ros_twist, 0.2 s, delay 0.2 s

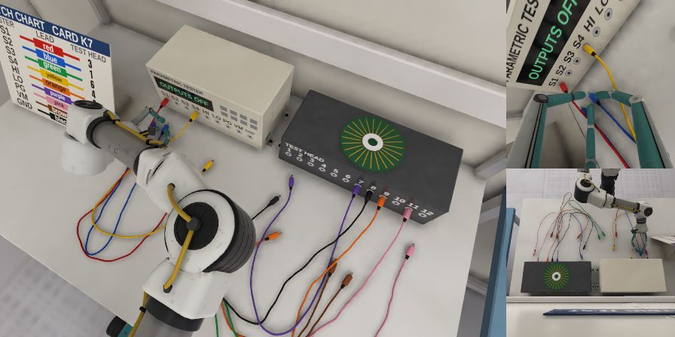R 685 180 34, 72 13 -69, -67 -12 -73, 22, tips 0 -18 199, 14 8 198, -15 8 198. Base. Camera 386 -288 724, 40 21 -89, 47 -88 0

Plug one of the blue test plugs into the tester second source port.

twist: {linear: {x: 0.000, y: -0.001, z: -0.014}, angular: {x: 0.00, y: 0.00, z: 0.00}}
gripper: {position: 0.023}
thumb: {thumb_x: 0.000, thumb_y: -0.006, thumb_z: 0.005}
index: {index_x: 0.008, index_y: 0.004, index_z: 0.004}
middle: {middle_x: -0.007, middle_y: 0.004, middle_z: 0.006}
cmd_vel: {linear: {x: 0.000, y: 0.000}, angular: {z: 0.00}}
